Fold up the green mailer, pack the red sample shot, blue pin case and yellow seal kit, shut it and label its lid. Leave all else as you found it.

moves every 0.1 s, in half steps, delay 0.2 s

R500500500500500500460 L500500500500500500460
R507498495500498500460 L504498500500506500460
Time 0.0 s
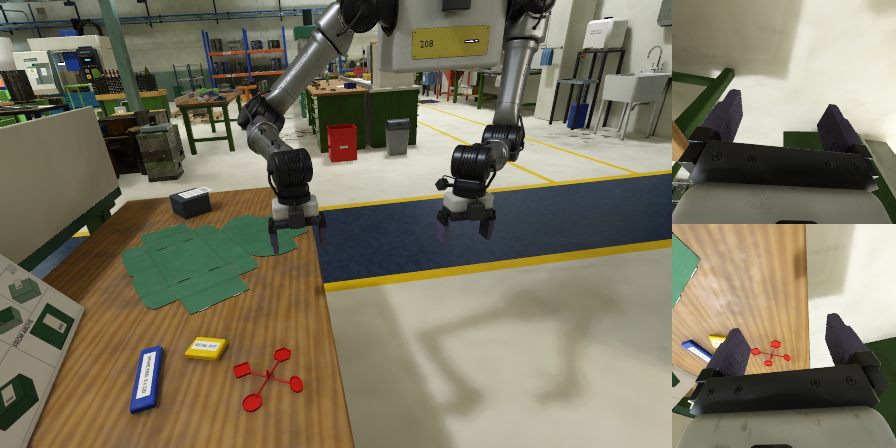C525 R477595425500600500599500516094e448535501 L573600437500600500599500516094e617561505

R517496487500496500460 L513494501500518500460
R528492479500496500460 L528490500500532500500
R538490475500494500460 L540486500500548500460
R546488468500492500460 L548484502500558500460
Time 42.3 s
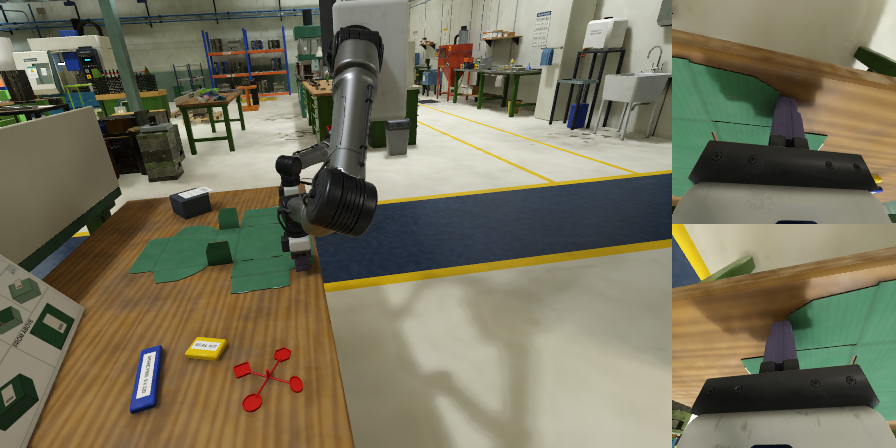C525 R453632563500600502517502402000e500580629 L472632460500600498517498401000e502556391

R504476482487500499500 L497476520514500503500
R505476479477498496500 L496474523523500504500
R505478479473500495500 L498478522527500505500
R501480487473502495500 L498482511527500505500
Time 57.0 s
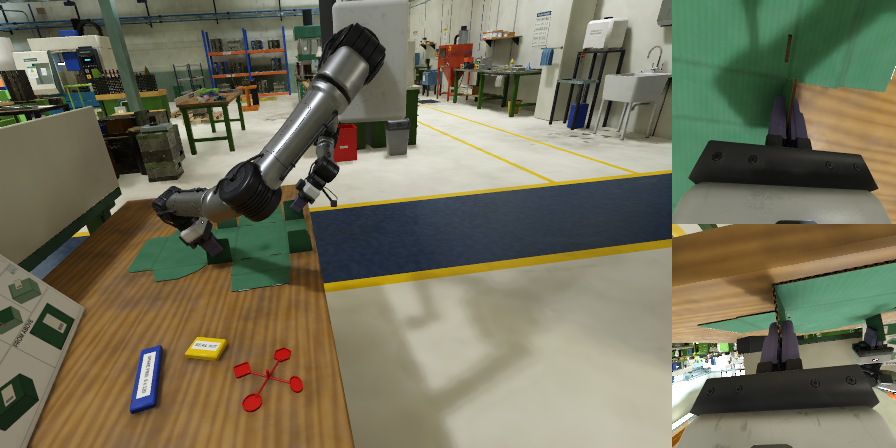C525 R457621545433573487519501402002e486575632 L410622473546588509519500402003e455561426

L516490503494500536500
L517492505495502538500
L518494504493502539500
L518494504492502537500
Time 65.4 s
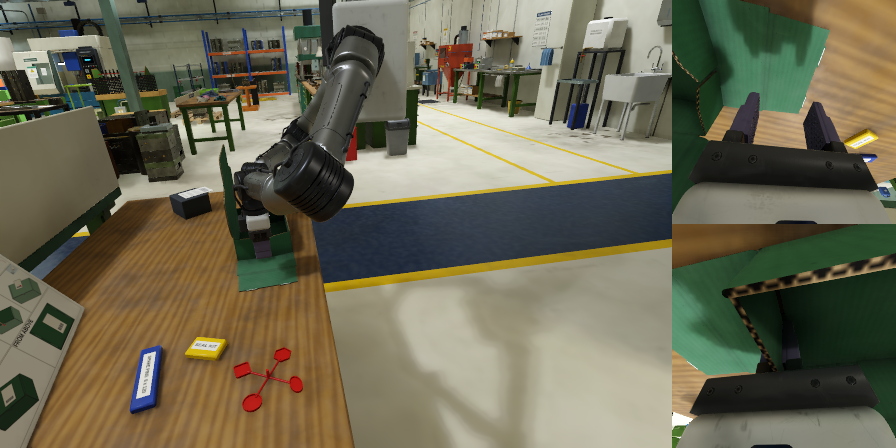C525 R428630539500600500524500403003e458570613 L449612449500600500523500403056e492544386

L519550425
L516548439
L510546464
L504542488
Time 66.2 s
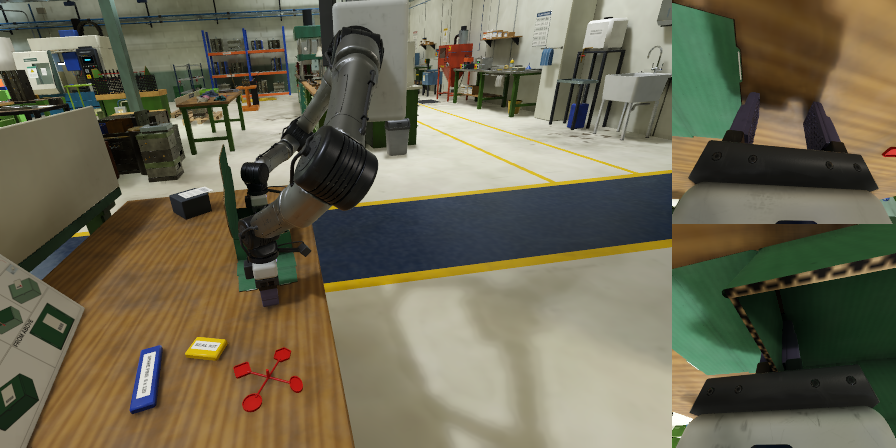C525 R428630539500600500524500403003e458570613 L455631429500600500523500403056e501537380

L498504511
L496504518
L494504524
L496504518
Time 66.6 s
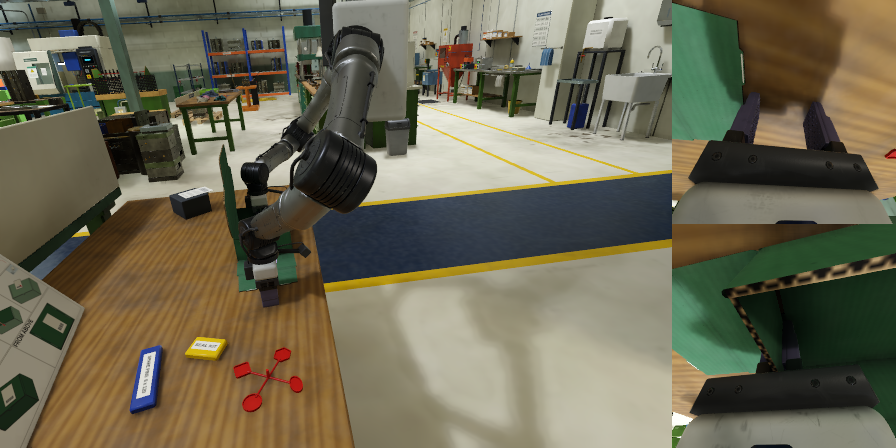C525 R428630539500600500524500403003e458569613 L454632430500600500523500403056e501539381

R501500502 L500500500
hold
hold
hold
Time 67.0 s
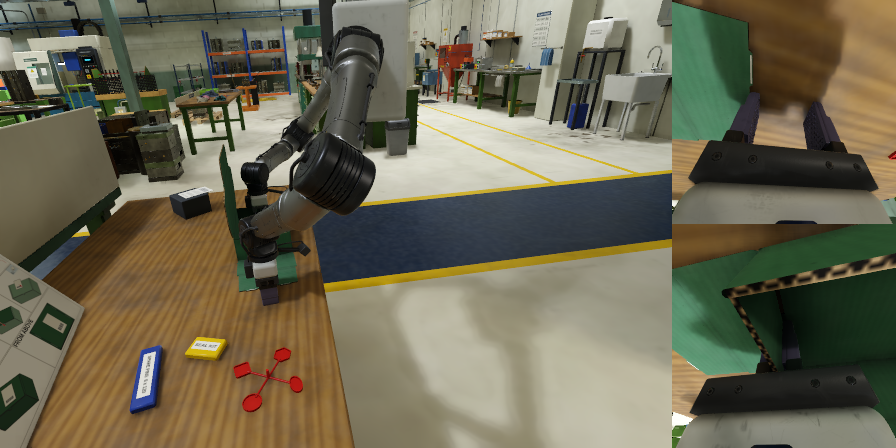C525 R428630539500600500523500403003e458570613 L454632431500600500523500403056e500540382

hold
L498500501
L497498503
L498498507
L499500509
L497502510
L497502510
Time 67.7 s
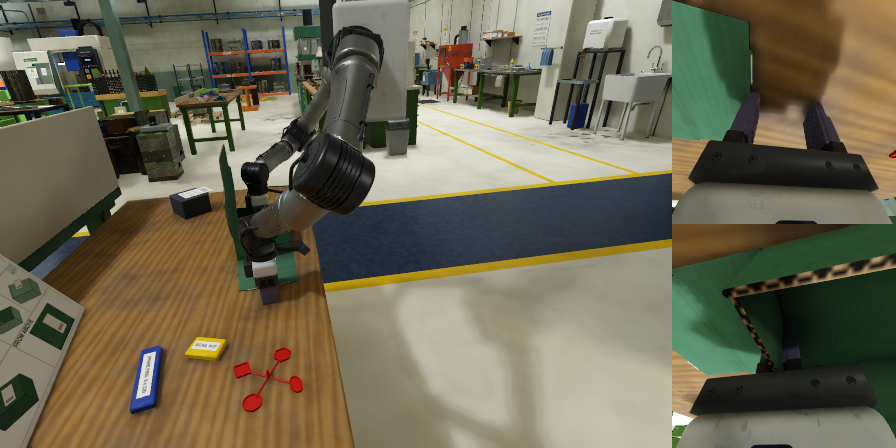C525 R428630539500600500523500403003e459569614 L454631432500600500523500403056e500540382

hold
hold
L499490509
L500478511
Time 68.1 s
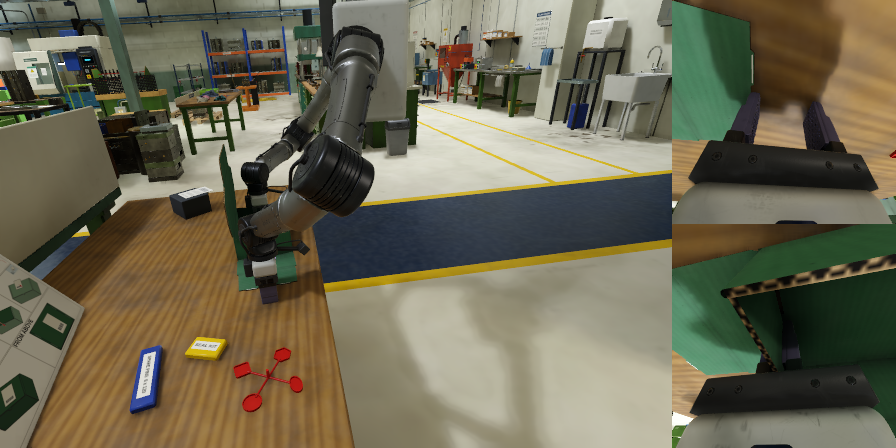C525 R428630539500600500524500403003e459569614 L454632432500600499523499403055e500541382

L498472511503500501500
R500500496 L497470514
L494468519505500502500
L494470525510500503500
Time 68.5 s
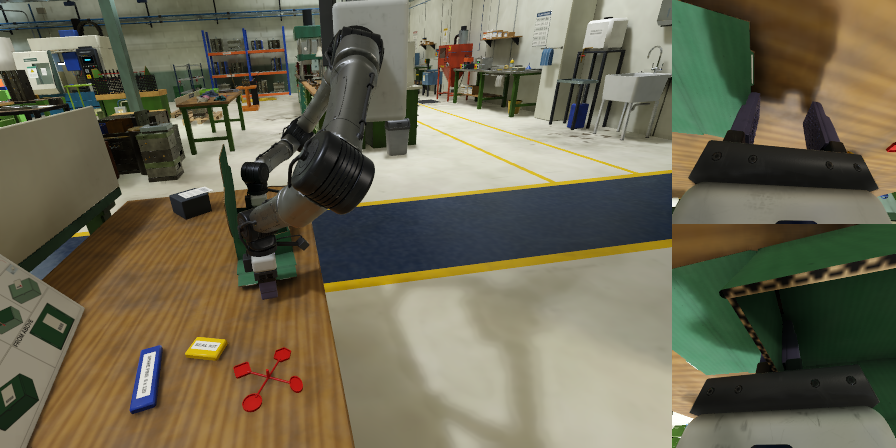C525 R428630540500600500524500403003e459569614 L454628433500600499523499403055e500539381

L494472530512500504500
L494474530512500504500
L498482511
L504496488
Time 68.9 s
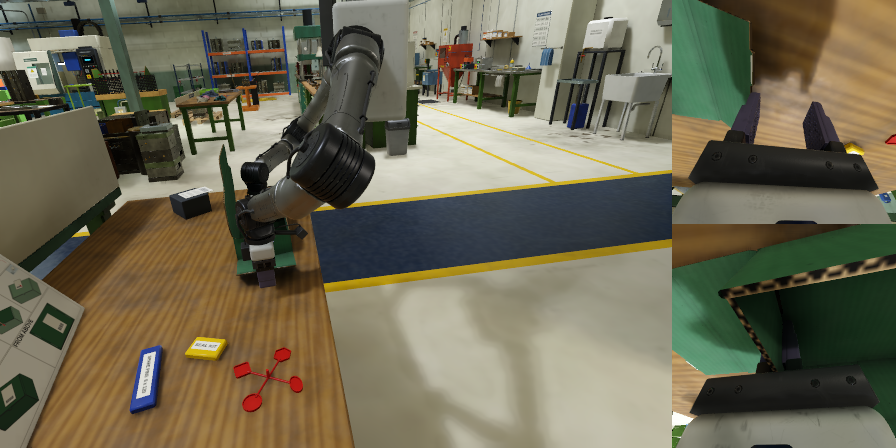C525 R428630540500600500524500403003e459569614 L453621436499600504524504403055e500536380

L510518469500500500500
L511536462496500500500
L509546471493500498500
L505544485493500498500
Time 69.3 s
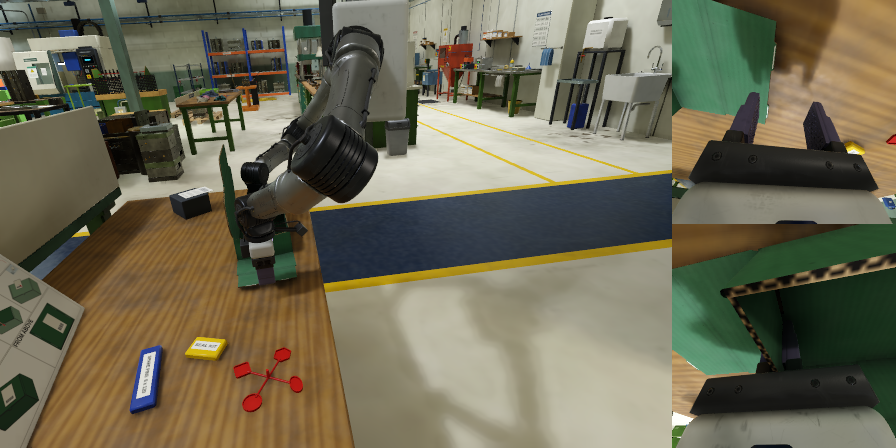C525 R428630539500600500524500403003e458569614 L453620434498600507524507403056e501533379

L502532493
L500520500497500499500
hold
L500502500
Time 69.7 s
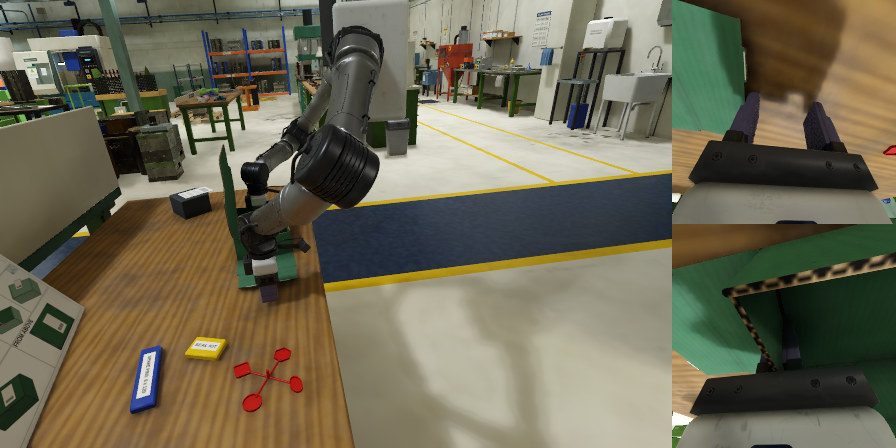C525 R428630539500600500523500403003e458569613 L454629430499600502524503403056e502537380

hold
hold
L498504507
L498506511497500499500
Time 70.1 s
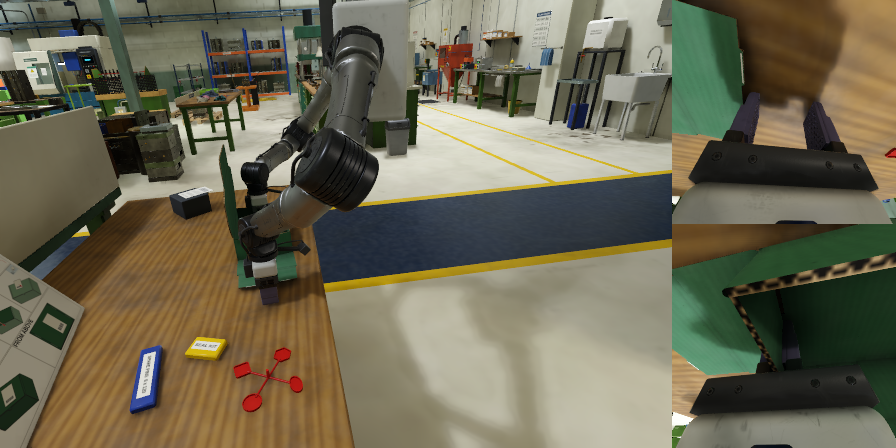C525 R428630539500600500524500403003e458569613 L454630430499600502524502403056e501538381

L497504514
L497500514
L496494512505500502500
L497486514515500505500
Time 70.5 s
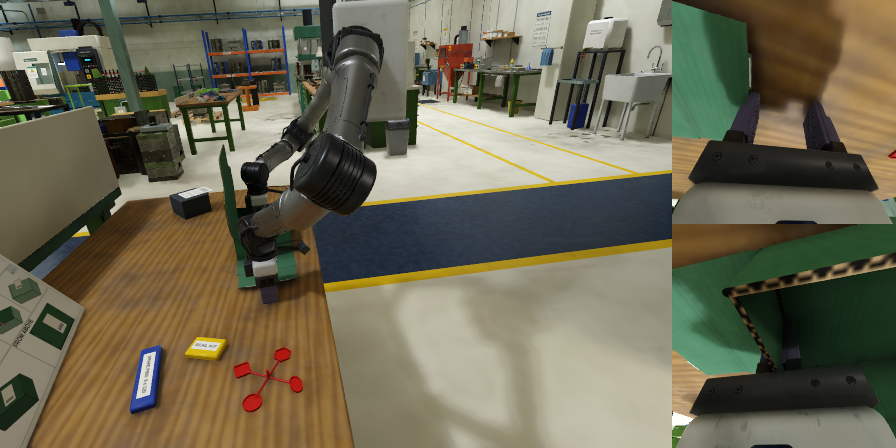C525 R428630539500600500524500403003e458569613 L454631432500600500524500403056e501540382

L496482518531500508500
L495480527542500510500
L489478540547500512500
L488478554547500512500
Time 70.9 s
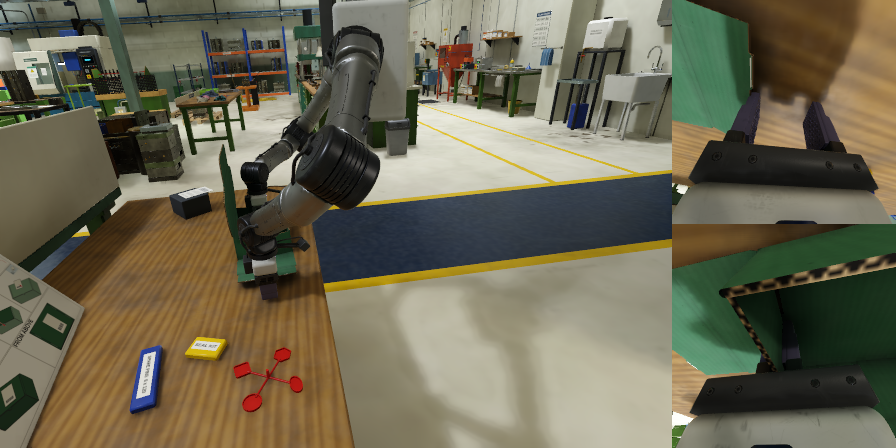C525 R428630540500600500524500403003e459569614 L453628435496599515523516404055e502537380

L487484558542500510500
L488490554535500508500
L488480547526500507500
L488468547519500506500
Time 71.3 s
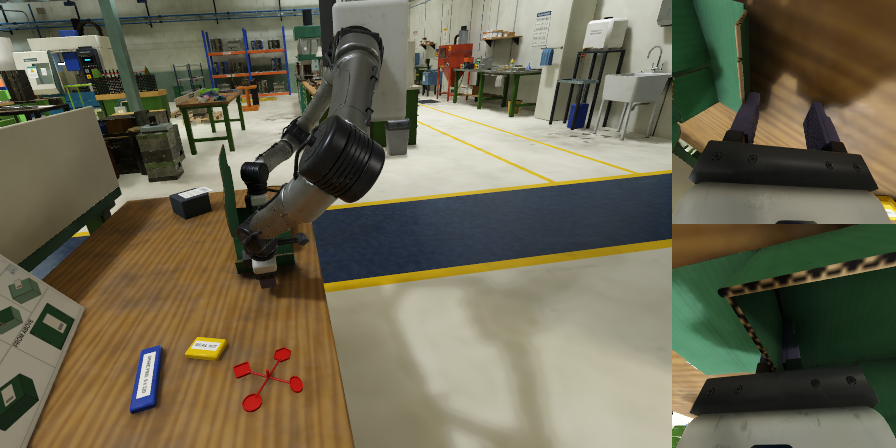C525 R428630540500600500524500403003e458569614 L451624445489588546521547414056e504533379

L486462554512500504500
L484460559
L482464566
L481472571e473536520
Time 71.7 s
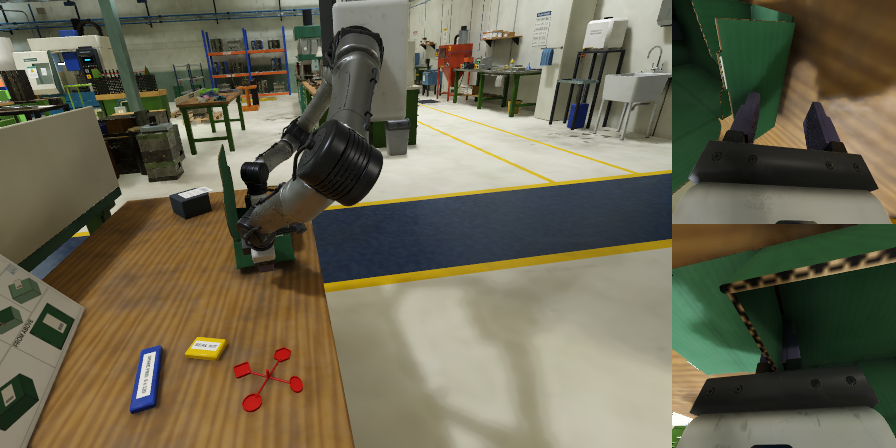C525 R428630539500600500524500403003e458569614 L448617455486582556519558421056e503535379

L482484573493500498500
L483494570486500497500
L484502566478500493500
L487508556469500492500
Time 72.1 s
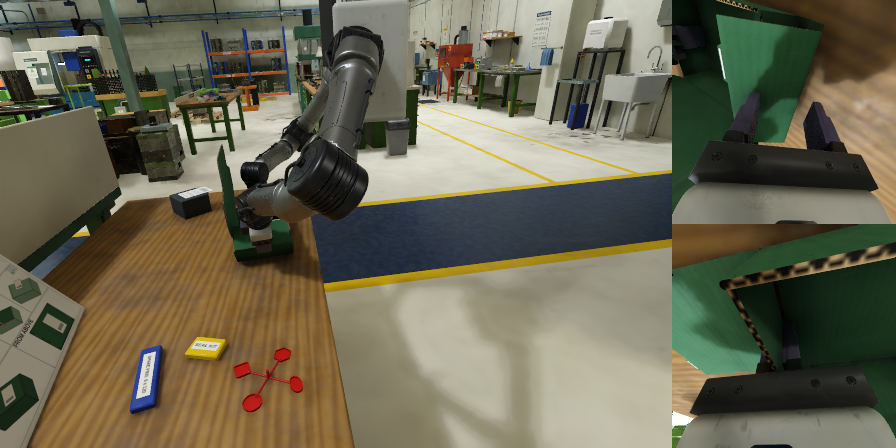C525 R428630539500600500524500403003e458569614 L444612471487584553520555419056e498543384

L489514545463500492500
L493520532460500491500
L494526519460500489500
L498528511462500490500
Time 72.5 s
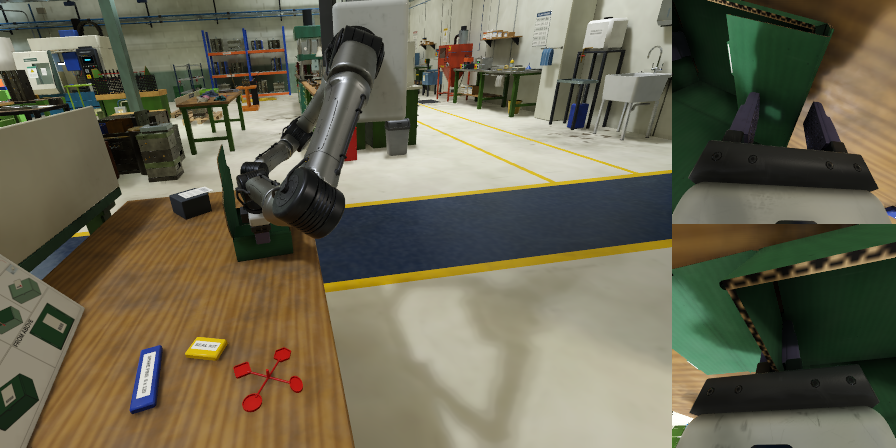C525 R428630539500600500524500403003e458569614 L442614482492594532522533408057e488557396

L500528504465500492500
L501526502469500490500
L500516500481500494500
hold
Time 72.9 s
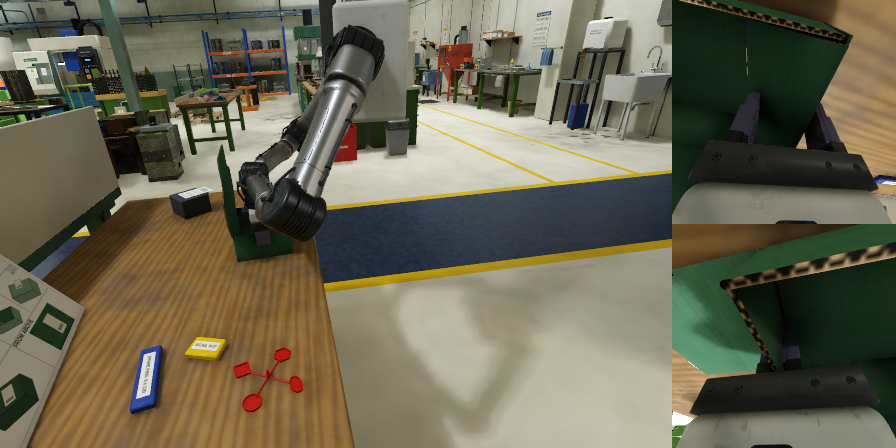C525 R428630539500600500524500403003e458569614 L441619485498600506524506403056e479565408

L501502497
hold
L501504497500500500460
L502510493500500500460
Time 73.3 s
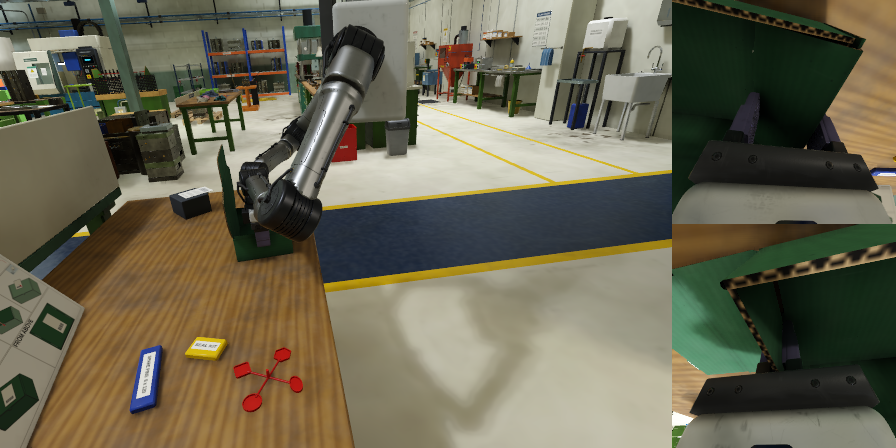C525 R428630539500600500524500403003e458569614 L441620485500600500524500403056e476567411

R500502500 L504516488500500500460
L505518485
L505518485
L505516483497500499468
